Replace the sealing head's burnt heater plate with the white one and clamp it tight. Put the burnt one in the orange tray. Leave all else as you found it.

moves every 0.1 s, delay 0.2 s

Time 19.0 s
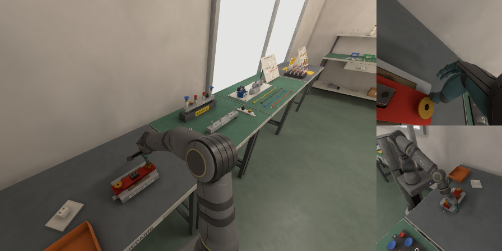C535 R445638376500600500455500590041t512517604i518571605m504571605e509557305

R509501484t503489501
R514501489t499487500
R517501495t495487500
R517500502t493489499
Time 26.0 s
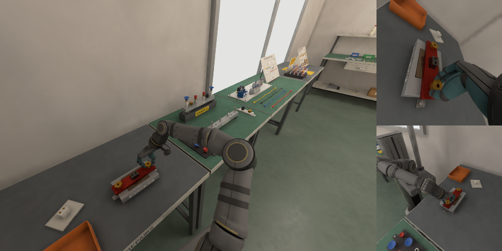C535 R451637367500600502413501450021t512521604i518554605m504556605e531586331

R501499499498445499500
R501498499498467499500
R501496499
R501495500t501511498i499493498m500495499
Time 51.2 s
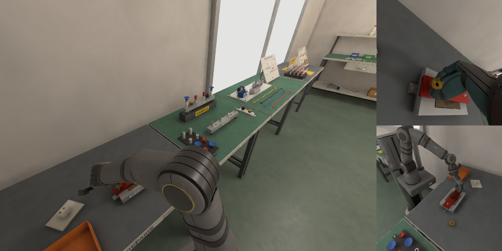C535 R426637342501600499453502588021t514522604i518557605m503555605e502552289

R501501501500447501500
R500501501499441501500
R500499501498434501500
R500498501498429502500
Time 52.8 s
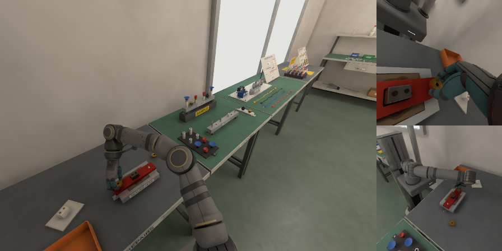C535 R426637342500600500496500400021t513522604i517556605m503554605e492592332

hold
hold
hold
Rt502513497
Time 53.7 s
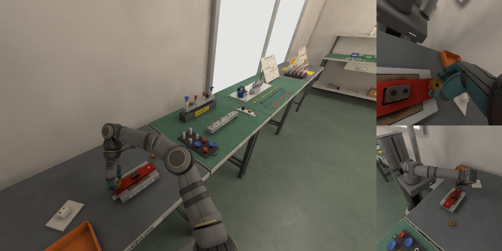C535 R425635342500600500491500400022t513521605i518556605m504554605e493590332

R455489502500572501500t501516496i499489497m500495498e525473493
R451497502500578501500t502518495i499488497m500494498
R451507503500581501500i499487496m500494497
R454517503500582501500
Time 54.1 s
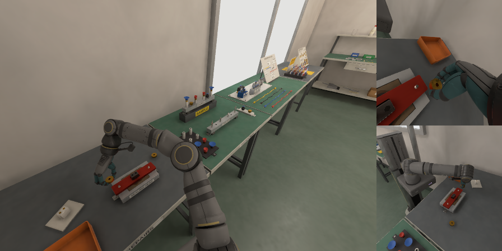C535 R414630342501600501435501424022t513521604i518556605m504554605e500582330

R461530503500580501500
R470539503501574502500
R482541503501558503500
R491539503502539504500
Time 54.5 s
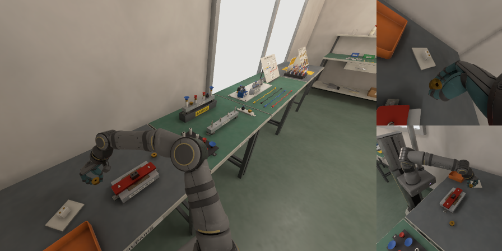C535 R399638343503600499401503510021t513521604i517555605m503553604e495569318

R497532502501521503500
R499525501
R500516501
Rt501513496i500491497m500497499
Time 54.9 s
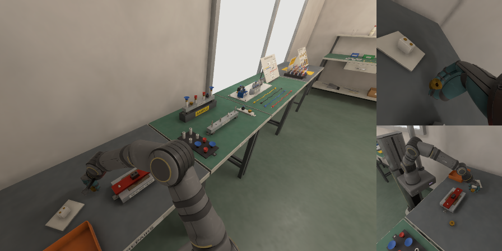C535 R397648344500600499409500542021t513521604i517555605m503553604e487567309

hold
Rt501513497
hold
hold
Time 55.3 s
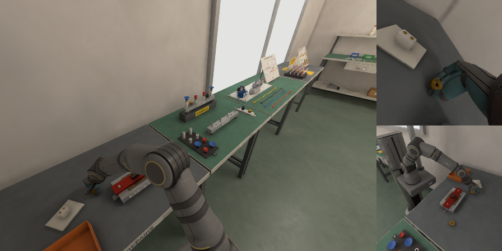C535 R397651344500600500410500543022t513521604i518556605m503554605e486567309

Rt500507499i500496499m500498500
Rt500500499i500501500m500500501
Rt500499500m500501500
Rt500499500i500501500m500502499
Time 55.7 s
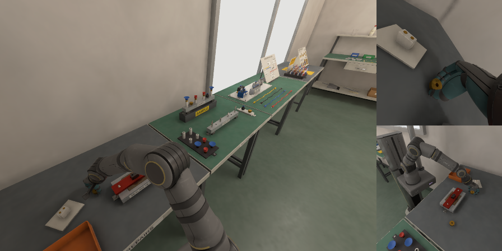C535 R397651344500600500410500543023t513520605i518556605m503554605e486567309

Rt500498500i500502500m500502499
Rt500498500i500503500m500503500
Rt500493500i500507500m500509500
Rt500495500i500507500
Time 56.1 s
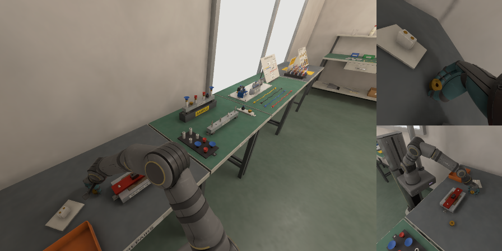C535 R397651344500600500410500543029t513517604i518559605m503557605e486567309

Rt500497500m501507500
hold
hold
hold
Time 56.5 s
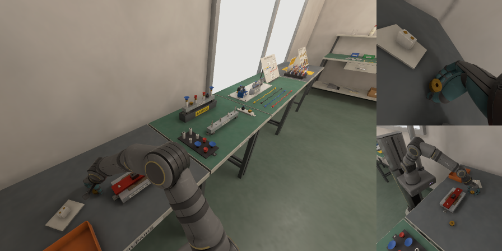C535 R397651344500600500410500543040t513513604i518565605m504565605e486567309

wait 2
R501489500t500495500i499506500m500506500
R502477501500501500500t500489500i499511500m500511500
R507460502500504500500t500487500i500513500m500513500
R516450505500507500500
R531449508500510500500
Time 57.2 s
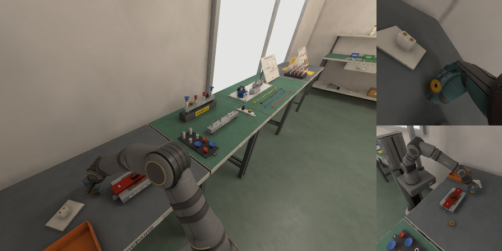C535 R397646344500600500410500544059t513504605i518575605m504575605e488565308

R546455512500512500500
R558467515500514500500
R565478517500515500500
R567489518500515500500
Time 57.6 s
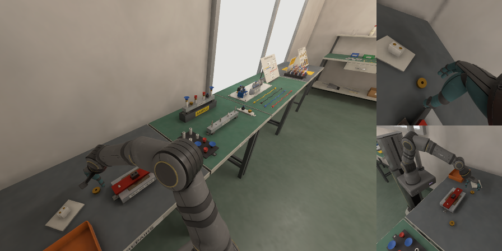C535 R406632346500600500415500553068t513499604i518579605m504580605e497557300

R566497518500514500500
R560505517500512499500
R550510514500510499500
R536515510500507499500
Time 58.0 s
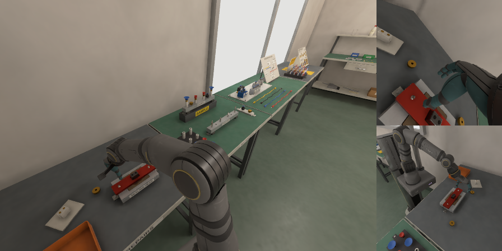C535 R426629351499600500424499565068t513499604i518580605m504580605e506552291

R523517506499505500500
R512514504
hold
R502503501
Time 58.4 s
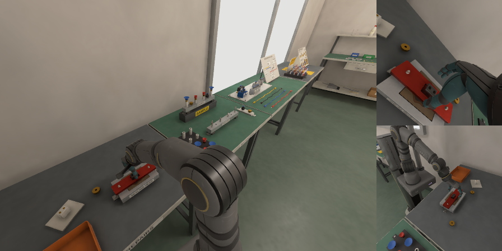C535 R438633354500600500430500571068t513499604i518580605m504580605e508551288

hold
hold
hold
hold
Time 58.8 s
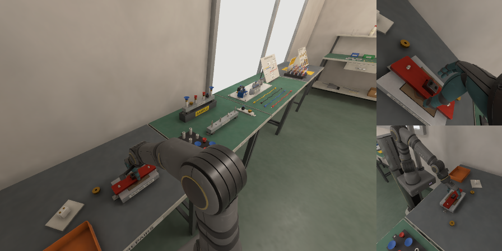C535 R438635354500600500430500572068t513499604i518580605m504580605e508551289

R500508501t500505500i500495500m500494500
R500516501
R500521501t500505500i500495500
R500520500t500505500i500495500m500495500
R500513500t500505500i500495500m500495500
R500507500501500500500t500505500i500495500m500495500
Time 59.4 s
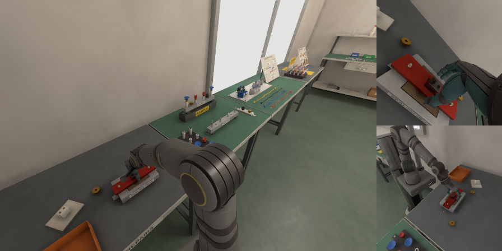C535 R438639355500600500430500572058t513504604i518574605m504574605e507552291

Rt500505500i500495500m500495500
Rt500504500i500495500m500495500
Rt500504500i500495500m500501500
Rt500502500i500499500m499500500
